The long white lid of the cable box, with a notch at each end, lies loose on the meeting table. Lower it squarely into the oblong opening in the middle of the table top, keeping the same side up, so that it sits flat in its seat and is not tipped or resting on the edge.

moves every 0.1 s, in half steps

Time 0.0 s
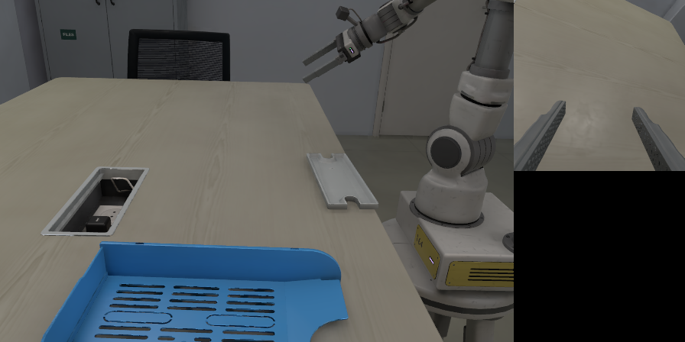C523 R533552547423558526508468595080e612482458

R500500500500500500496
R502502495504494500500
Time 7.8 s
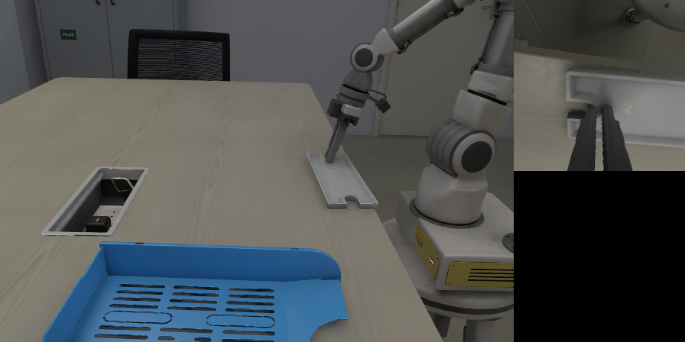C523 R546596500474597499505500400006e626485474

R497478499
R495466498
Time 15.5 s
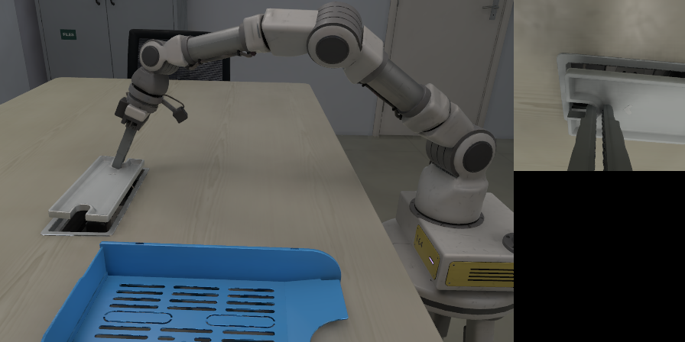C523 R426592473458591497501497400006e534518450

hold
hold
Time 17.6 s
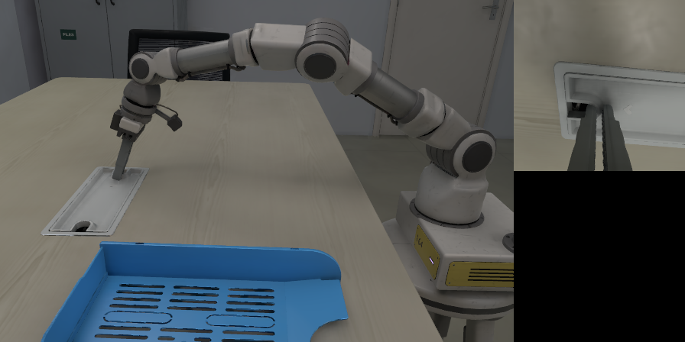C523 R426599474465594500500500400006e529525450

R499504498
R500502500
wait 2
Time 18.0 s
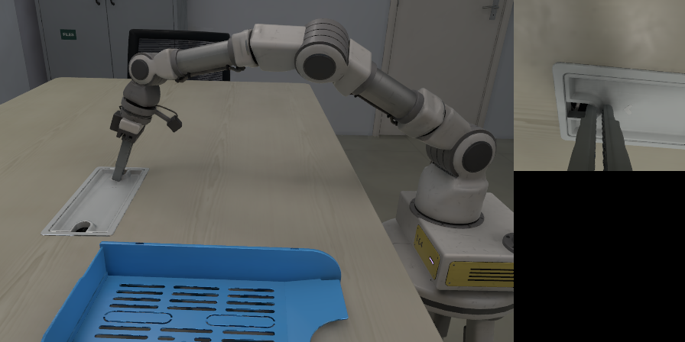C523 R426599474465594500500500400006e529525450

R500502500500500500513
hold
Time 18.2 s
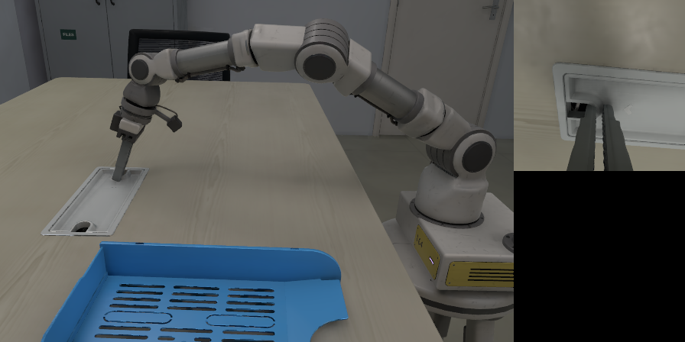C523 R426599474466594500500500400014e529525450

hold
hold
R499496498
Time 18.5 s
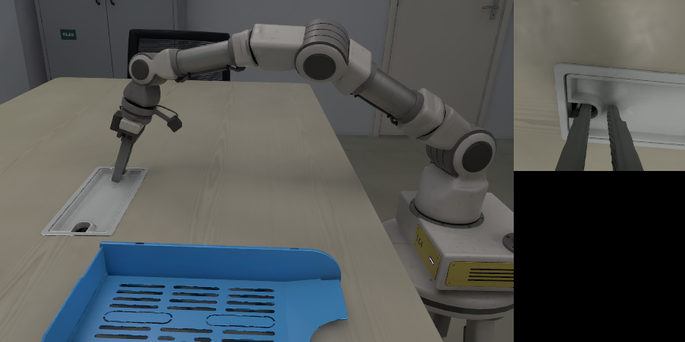C523 R426599474465594500500500400019e529525450

R501484497
R502464499500500500540
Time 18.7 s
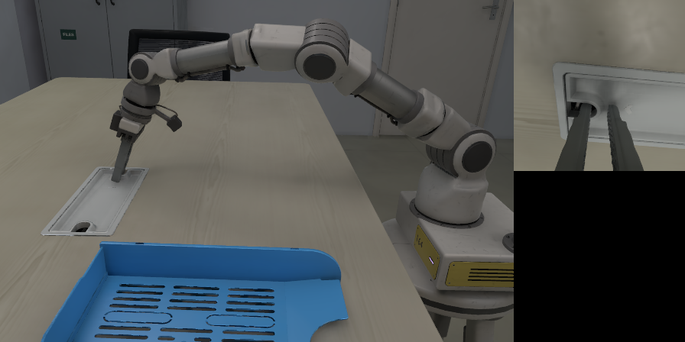C523 R426598473466594500500500400019e529525450

R505444502500500500540
R510434501500500500540
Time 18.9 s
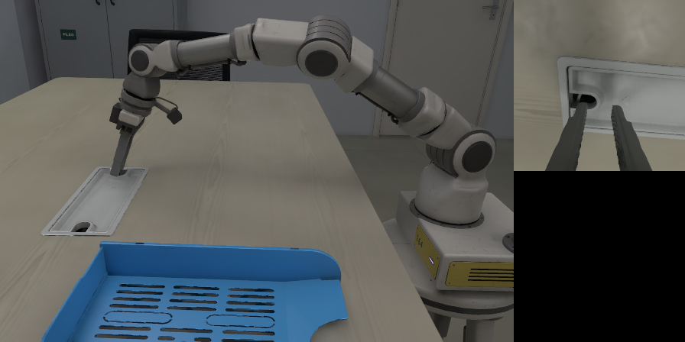C523 R427593473465594500500500400036e530523451

R514428501502500499540
R515430499502500499530
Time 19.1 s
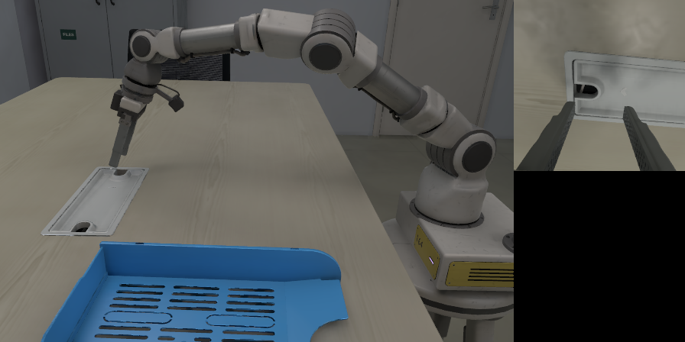C523 R428586474466594500500500400065e532520451

R513440500
R510460501
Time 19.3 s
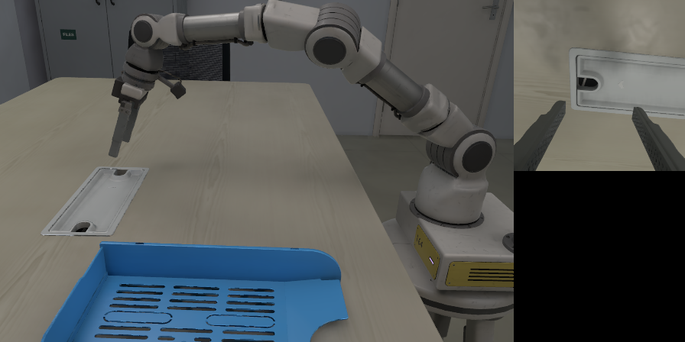C523 R429580473466594500500500400080e534518451

R505482502
hold
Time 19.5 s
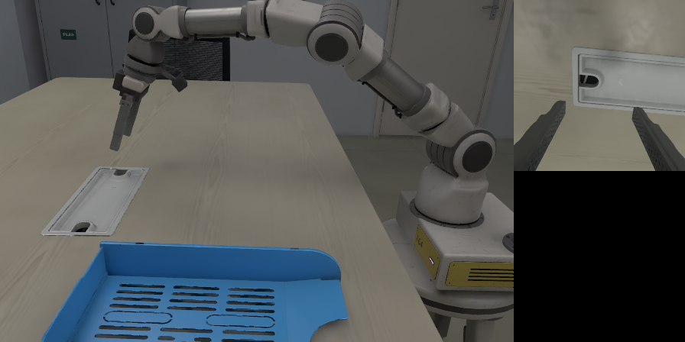C523 R430577474466594500500500400080e534517452

hold
hold
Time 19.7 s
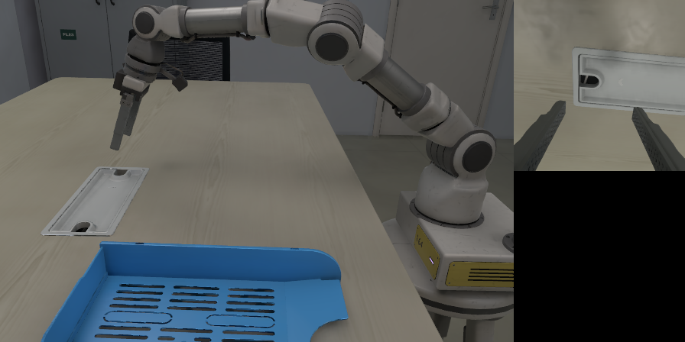C523 R430577474466594500500500400080e534517452

hold
hold
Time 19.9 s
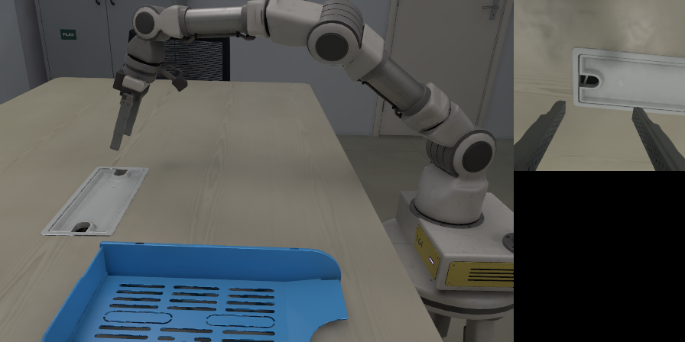C523 R430577474466594500500500400080e534517452

hold
hold
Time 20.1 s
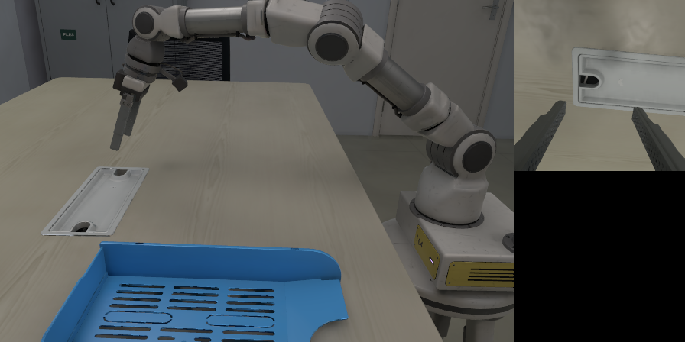C523 R430577474466594500500500400080e534517452

hold
hold
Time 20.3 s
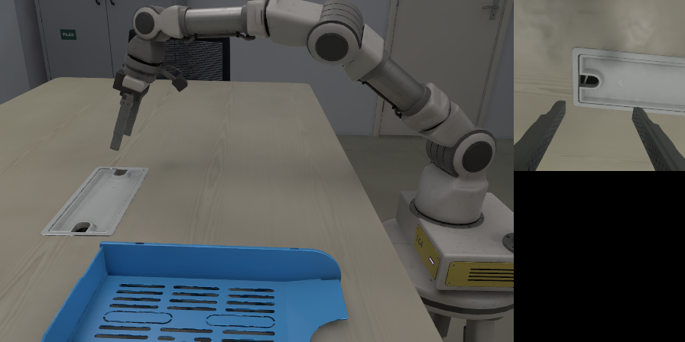C523 R430577474466594500500500400080e534517452

done
